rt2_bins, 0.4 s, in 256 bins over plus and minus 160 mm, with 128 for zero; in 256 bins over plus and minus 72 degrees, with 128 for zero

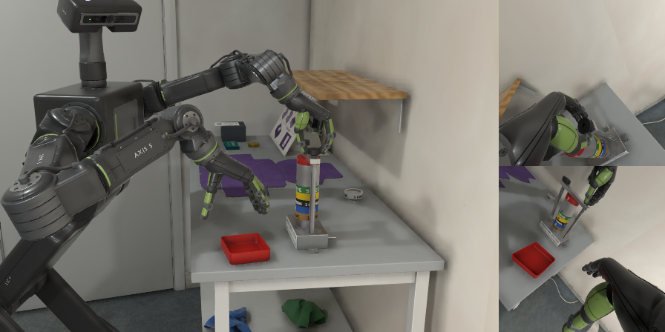R 411 -241 174, 1 1 -100, 85 52 1, 96, tips 15 -12 123, 21 106 124, 4 106 125, -13 107 122, -28 104 102. L 570 -12 256, 4 1 -100, -96 -26 -4, 25, tips 15 -26 124, 24 -66 125, 6 -65 125, -10 -40 61, -21 -40 55. Base. Camera 598 -1274 558, -14 95 -27, 99 15 0

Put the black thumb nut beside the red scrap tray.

0 128 128 128 128 128 128 0 128 128 128 128 128 128 128 128 128 128 128 128 128 128 128 128 128 130 128 128 128 228 127 127 128 128 128 128 128 128 128 128 128 126 127 128 126 128 128 128
